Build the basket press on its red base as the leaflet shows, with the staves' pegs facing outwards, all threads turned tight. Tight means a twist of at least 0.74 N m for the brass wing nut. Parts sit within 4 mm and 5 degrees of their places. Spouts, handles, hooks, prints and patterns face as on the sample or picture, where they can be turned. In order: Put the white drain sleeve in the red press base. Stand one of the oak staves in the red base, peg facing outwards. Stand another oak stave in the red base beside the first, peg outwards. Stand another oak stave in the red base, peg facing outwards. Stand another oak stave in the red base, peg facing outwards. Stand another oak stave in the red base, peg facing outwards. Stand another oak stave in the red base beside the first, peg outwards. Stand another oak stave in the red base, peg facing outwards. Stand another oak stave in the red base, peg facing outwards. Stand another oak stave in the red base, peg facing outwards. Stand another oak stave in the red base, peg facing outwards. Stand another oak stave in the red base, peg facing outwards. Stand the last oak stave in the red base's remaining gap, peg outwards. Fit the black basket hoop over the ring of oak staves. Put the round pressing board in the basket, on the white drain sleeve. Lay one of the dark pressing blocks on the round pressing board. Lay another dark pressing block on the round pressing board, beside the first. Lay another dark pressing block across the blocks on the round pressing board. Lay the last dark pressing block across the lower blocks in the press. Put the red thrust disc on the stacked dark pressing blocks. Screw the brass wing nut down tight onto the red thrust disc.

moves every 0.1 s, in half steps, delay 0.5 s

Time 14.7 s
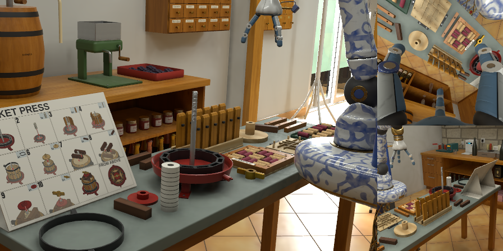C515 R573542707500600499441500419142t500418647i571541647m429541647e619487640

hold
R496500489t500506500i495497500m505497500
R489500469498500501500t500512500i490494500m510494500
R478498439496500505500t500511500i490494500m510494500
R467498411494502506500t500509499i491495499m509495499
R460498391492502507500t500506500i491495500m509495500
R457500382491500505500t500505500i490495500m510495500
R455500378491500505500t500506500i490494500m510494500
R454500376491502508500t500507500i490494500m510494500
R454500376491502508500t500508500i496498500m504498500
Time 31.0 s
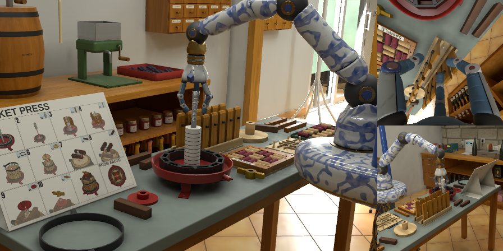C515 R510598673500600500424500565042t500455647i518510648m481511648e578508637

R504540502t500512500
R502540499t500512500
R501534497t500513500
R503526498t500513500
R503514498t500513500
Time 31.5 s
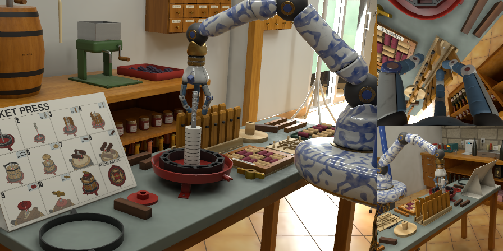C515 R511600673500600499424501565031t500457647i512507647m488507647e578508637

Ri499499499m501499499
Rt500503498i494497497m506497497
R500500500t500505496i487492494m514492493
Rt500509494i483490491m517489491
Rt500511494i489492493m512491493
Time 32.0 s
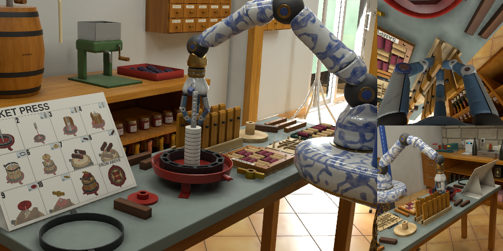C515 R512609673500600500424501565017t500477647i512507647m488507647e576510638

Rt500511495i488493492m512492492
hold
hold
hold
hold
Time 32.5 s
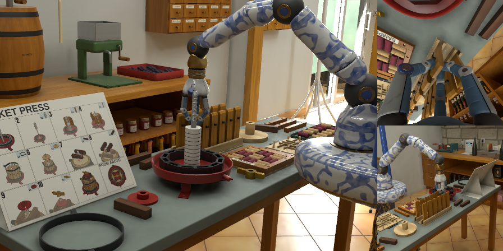C515 R512609673500600500424500565006t500480646i506504645m494504645e575510637

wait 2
R500480500
R500458500
R499446498500502500500
R496444493500506500500
R484448480500524500500
R473456465499542498500
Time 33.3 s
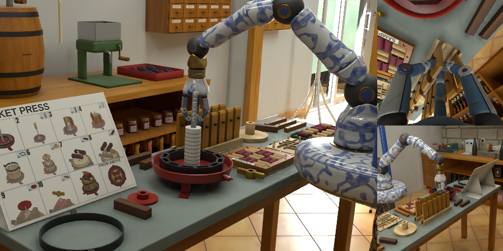C515 R512609673500600500424501565006t500480646i506504645m494504645e575510637

R461466453499552498500
R458470448500560500500
R459474445500562500500
R458476443500562500500
R461480444500562500500
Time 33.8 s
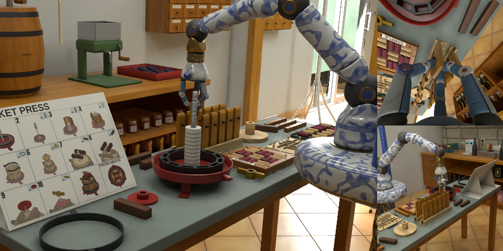C515 R509595670500600500434500575006t500480646i506504645m494504645e579507635

R466482441500564500500
R471486438500564500500
R475488436498562501500
R479488436498562501500
R485492435500562500500
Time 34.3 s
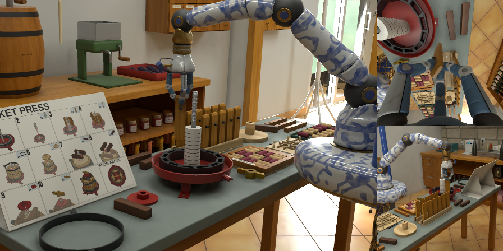C515 R497587655501600500484500599006t500480646i506504645m494504645e573512628

R490494432500562500500
R496496429500562500500
R497500428500562500500
R499502427499562498500
R500504433499556498500e501512458
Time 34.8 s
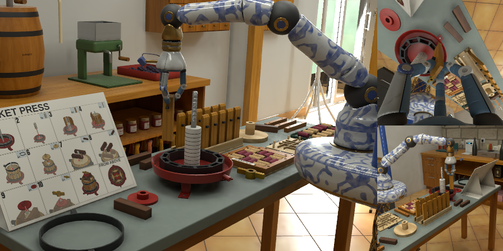C515 R490584638501600500542500591006t500480646i506504645m494504645e569517620

R500508444500548500500e501512462
R500514463500532500500
R500518484500516500500
R500512496
hold
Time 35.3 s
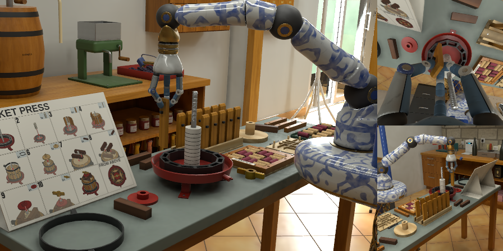C515 R489583620501600500582499557006t500480646i506504645m494504645e569519609

R501500502498500501500
hold
R500498500500500500500
hold
hold
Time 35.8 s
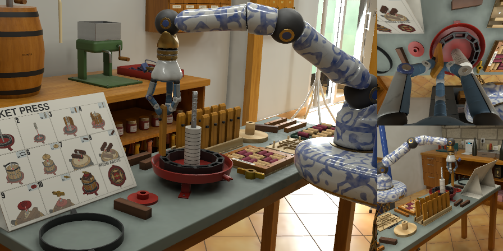C515 R489587612501600500594499534006t500480646i506504645m494504645e569522603

R509506504
R516514507502500499500
R515514505
R506514503
R503516501
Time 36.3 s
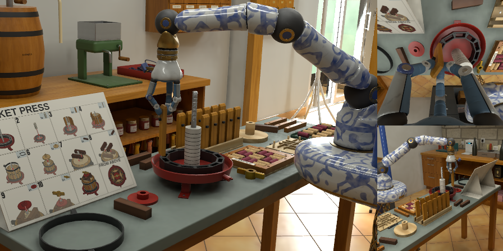C515 R489587612501600500594499533006t500480646i506504645m494504645e569521603

R500516500500498500500
R500520500
R500526500
R500528500
R500524500
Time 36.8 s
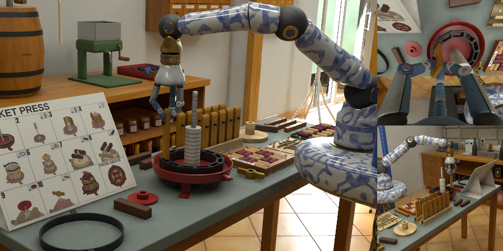C515 R491590613502600500594498533006t500480646i506504645m494504645e571520602

R503514501
hold
hold
hold
Rt500496499i505503502m495502502
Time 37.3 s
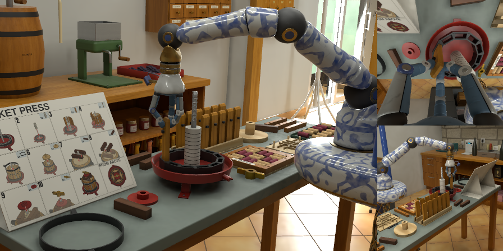C515 R491597613502600500594498534006t500480646i506504645m494504645e570521601

hold
Rt500496499i505503502
Rt500495499m495502501
R500500500t500492500m497502500
Rt500490502m499501500
Rt500492502
hold
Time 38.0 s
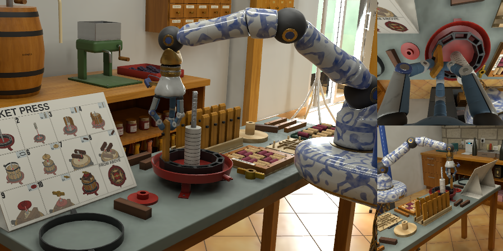C515 R492598613502600500594498534010t500478645i507505645m493504645e570521601

hold
R500478500
R499454503
R497428518500488500500
R493414539500474500500
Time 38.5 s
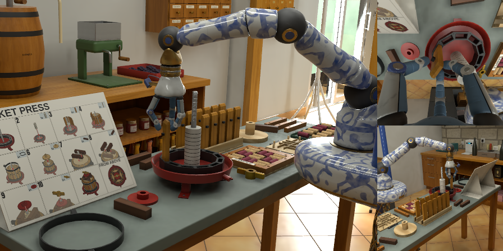C515 R492598613502600500594498534024t500466646i511507647m488507647e570521601

R488432567500456500500
R486458587500442500500
R483482595500436500500
R486494596500436500500
R492502595500434500500
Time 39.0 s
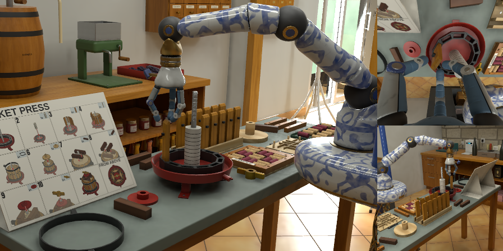C515 R491589614501600500593498537025t500465646i511507647m488507647e571519603

R501508590500434500500
R511512584500434500500
R522514578500436500500
R534518575500436500500
R545522569500434500500
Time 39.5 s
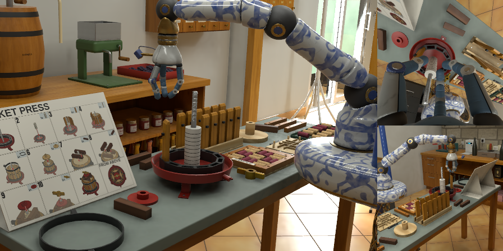C515 R488579634501600501566499575025t500465646i511507647m488507647e566521619

R556526565500434500500e532462516
R563528561500436500500e536460514
R568530558500434500500
R570532557500434500500
R567532551500440500500
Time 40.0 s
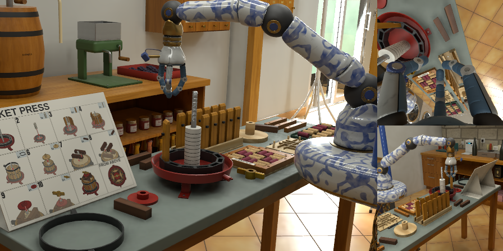C515 R492582659501600500505500600025t500465646i511507647m488507647e568519630

R557530543500448500500
R538528529502464499500
R519522517502482499500
R508512507
R503504501499498498500
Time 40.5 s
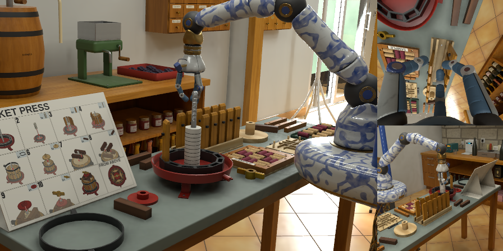C515 R509591676500600500446500584025t500465646i511507647m488507647e578508636

hold
R498500501500500500500
R500502500t500502500
R501514502t500508500
R501530502t500512500
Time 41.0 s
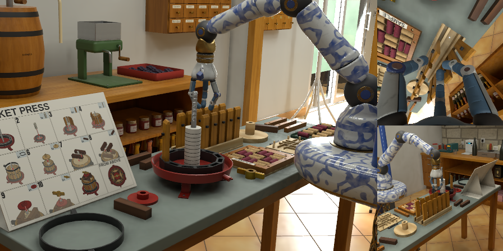C515 R518597683500600500424500565025t500465646i511507647m488507647e582505640

R502538499t500512500
R502540499t500512500
R503536498t500509500
R503528498t500502499i495497498m505497498
Rt500504497i487492494m512492494
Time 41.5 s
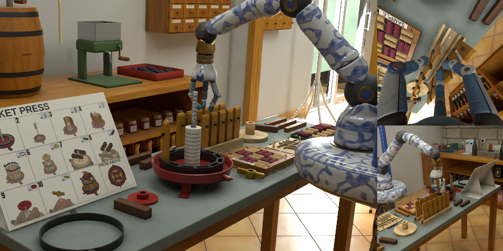C515 R518599683501600500424501565023t500467646i511507647m488507647e581506641

R502504499t500509494i483489490m516489490
Ri488491493m512492493
Rt500511495i488492492m513492492
hold
Rt500510496
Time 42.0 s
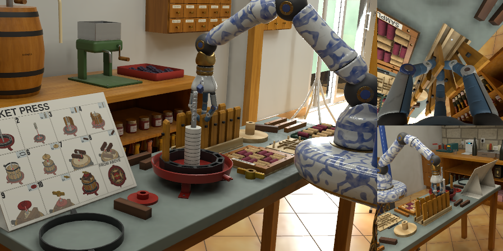C515 R519608682501600500424501565013t500482647i511507647m489507647e578508641

hold
hold
R500480500
R500458500
R500448500500498500500
R498448497500494500500
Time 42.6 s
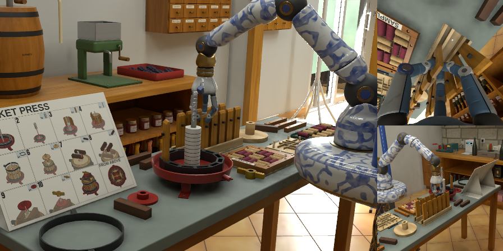C515 R519609682501600500424501565006t500481646i505504645m494504645e578508641

R492458486500476500500
R488470475500456500500t500511495
R484478468500442500500
R482482464500436500500
R482488464500436500500
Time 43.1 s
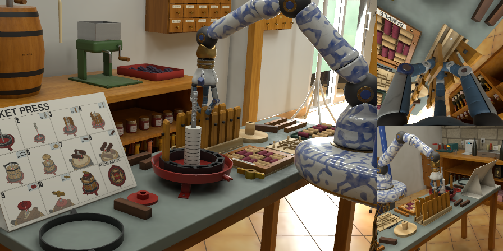C515 R519602682501600500424501565006t500480646i506504645m494504645e581506641

R482490464500438500500
R482490464500438500500
R482490464500436500500
R482492464500436500500e495504491
R481494463500436500500
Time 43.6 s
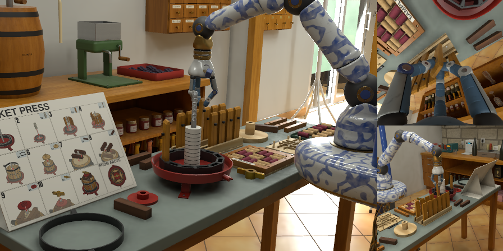C515 R515593674500600500402500522006t500480646i506503645m494504645e583504640

R482492462500436500500
R483492463500436500500
R482492464500436500500
R480492465500436500500
R483492466500436500500
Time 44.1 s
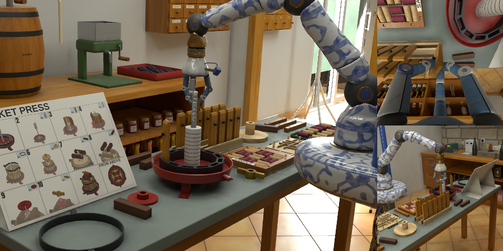C515 R510591666500600500405500468006t500480646i506503645m494504645e583504639

R482492464500436500500
R482494464500436500500
R482494464500436500500
R482492464500436500500
R481490463500436500500
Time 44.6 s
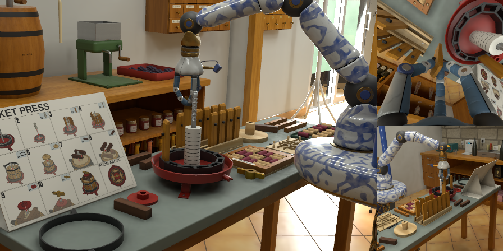C515 R505589655501600500446500416006t500480646i506503645m494504645e582505638

R482492462500436500500
R483494463500438500500
R482492464500436500500
R480492465498436501500
R482494464500436500500
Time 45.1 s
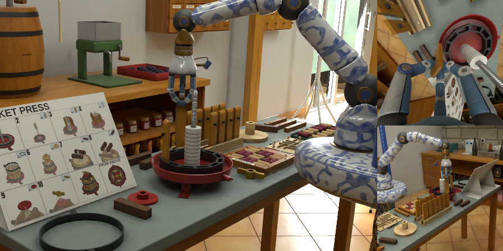C515 R499587645501600500505500400006t500480646i506503645m494504645e579507638

R483496463500436500500
R482494464500436500500
R483496466500438500500
R483498466500440500500
R484502468498446501500
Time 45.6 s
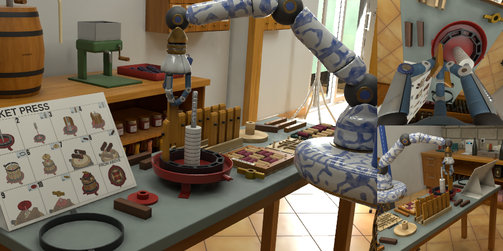C515 R494585635501600500561499421006t500480646i506503645m494504645e575511637

R490508478498462501500
R495514491500480500500
R499510498
hold
hold
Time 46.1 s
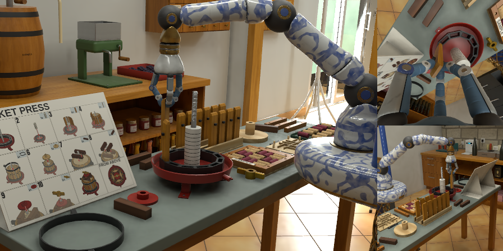C515 R489585625501600500595499469006t500480646i506503645m494504645e570516635

hold
R500500500
R503504498501500502500
R511510496
R517514497501500502500
R511514498
R504514500501498502500
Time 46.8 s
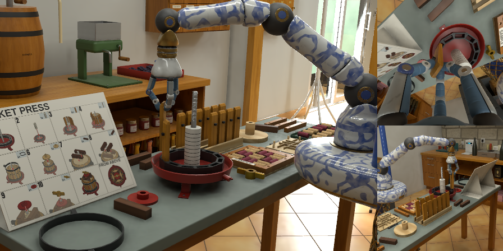C515 R488587623501600500598499482006t500480646i506503645m494504645e568519634

R502514499
R502518499
R500524500
R500526500
R500526500
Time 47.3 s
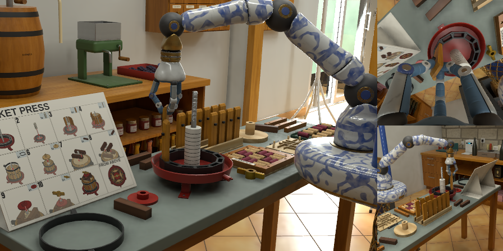C515 R491590622500600501598500482006t500480646i506503645m494504645e570516635

R500520500
R500510500e500498496
Re501496495
hold
hold
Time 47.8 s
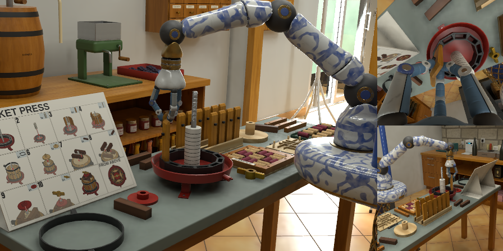C515 R491596622500600501599501483006t500480646i506503645m494504645e570516635

Rt500496498i505502501m495503501
hold
Rt500496499i505503502m495503502
Rt500494500i504502502m496502502
Rt500491502i502502501m498501501
Rt500490502i501501500
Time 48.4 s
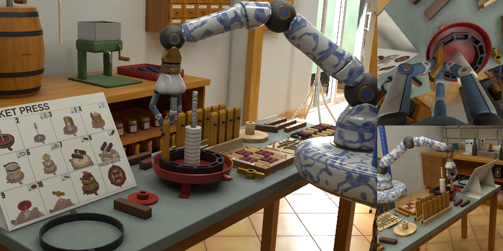C515 R491598622499600501599501483006t500480646i506503645m494504645e569517635

hold
Rt500496501
hold
Rt500499500
hold
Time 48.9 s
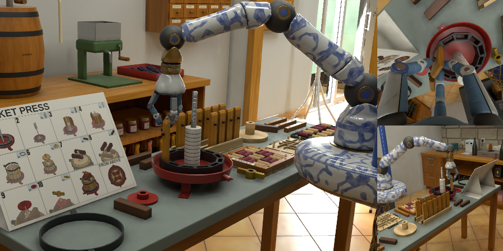C515 R491599622499600501599501483020t500472645i511506647m489507647e569517635

hold
R500480500
R502458503500504500500
R507452512500518500500
R513456522498534501500
R517470534497550499500
R521484541499560498500
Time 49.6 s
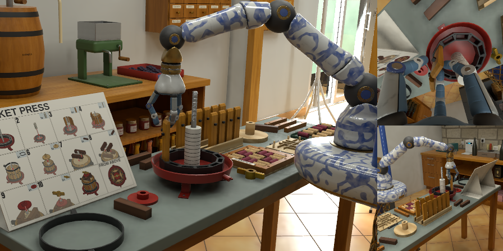C515 R491598622500600501599501483025t500464647i512507647m488507647e569517635

R521496541499564498500
R522498543498564501500
R523502544500564500500
R522504543500564500500
R520504542499564498500
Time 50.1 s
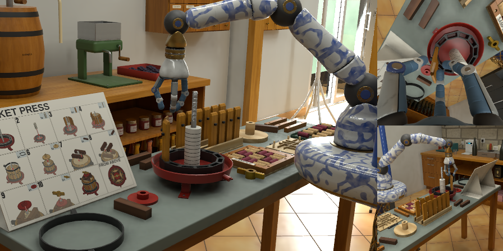C515 R494588628500600500589501454026t500464647i512507647m488507647e574512636

R521506544499564498500
R522506543500566500500
R522504543500564500500
R522506543498564501500
R522506543500564500500
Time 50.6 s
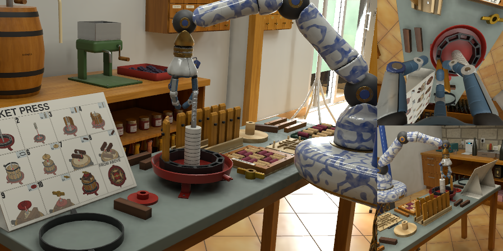C515 R500588640500600500546500411026t500464647i512507647m488507647e579507638

R522506543499564498500
R522506543499564498500e505496497
R521506544500566500500
R521504541500564500500
R522504543500564500500
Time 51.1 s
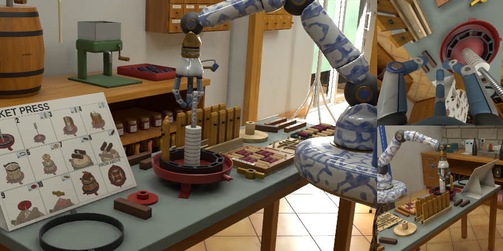C515 R506590652500600500485500401026t500464647i512507647m488507647e583504639

R522506543499564498500
R521506541499564498500
R522506543500564500500
R522506543500564500500
R522506543500564500500
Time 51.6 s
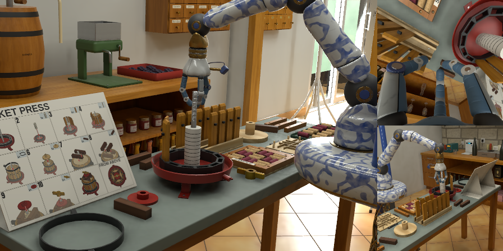C515 R512591663500600500431500428026t500464647i512507647m488507647e585502639

R521508544500564500500
R522506543500564500500
R522506543499564498500
R522508543499564498500
R520508542500562500500
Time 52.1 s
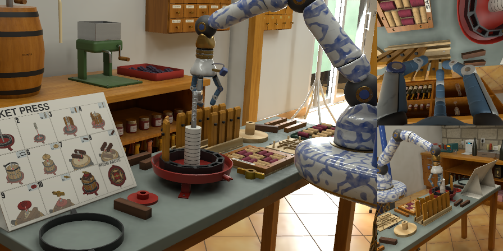C515 R518593675500600499402500482026t500464647i512507647m488507647e586502641

R520510539502558499500
R515512526500542500500
R508514514500524500500
R504510507
hold
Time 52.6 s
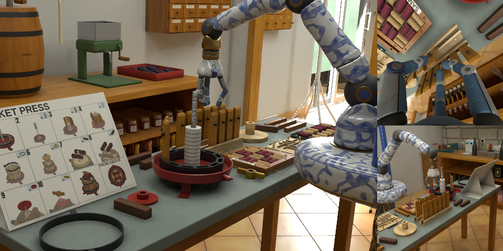C515 R523595685501600499407501536026t500464647i512507647m488507647e586503643

R500500500500500500500
hold
R500502500t500503500
R500514500t500508500e492506493
R500528500t500512500e488510495
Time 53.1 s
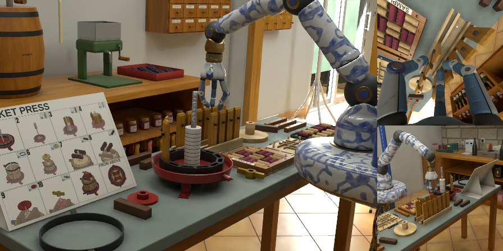C515 R527598692501600499424501565026t500464647i512507647m488507647e585504645

R497536499502500499500t500512500
R500538500t500512500
R503532498t500507500i499499500m501499500
R505524497t500502498i494497497m506496497
R503514498t500505497i487492494m513492494
Rt500509495i484490491m516490491
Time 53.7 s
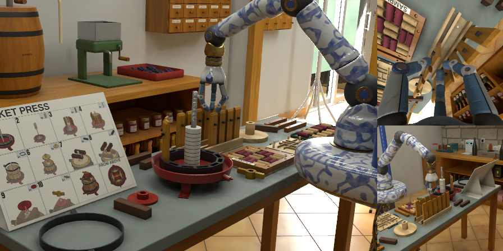C515 R527602692501600499424501565019t500474647i512507647m488507647e583505644

Rt500510495i489492494m511492493
Ri488492492m512492492
Rt500510496
hold
hold
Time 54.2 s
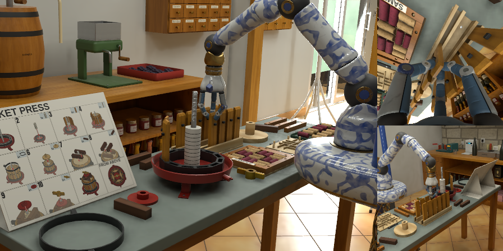C515 R527609691501600500424501565007t500481646i506505645m494505645e581507645

R500480500
R500460500
R499448498501498502500
R497446495501492502500
R491456484500474500500
R484468472499456498500
R479478464499444498500
R477482460500440500500
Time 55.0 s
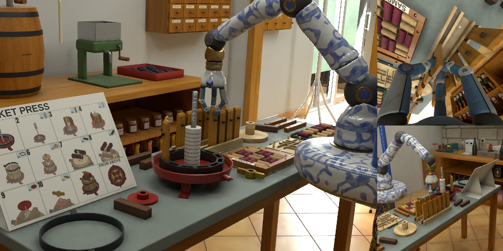C515 R527603691501600500424501565006t500481646i506504645m494504645e582506644

R476486458498438501500
R476488458500436500500
R477490460500436500500
R478492457498436501500
R477492460498438501500
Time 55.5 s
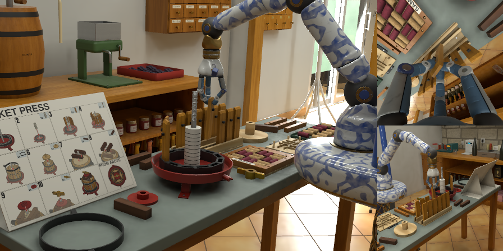C515 R523594685501600500406501534006t500480646i506504645m494504645e586502642

R476490458500438500500
R476492458500436500500
R476492458500436500500
R477492460500438500500
R479492459500438500500
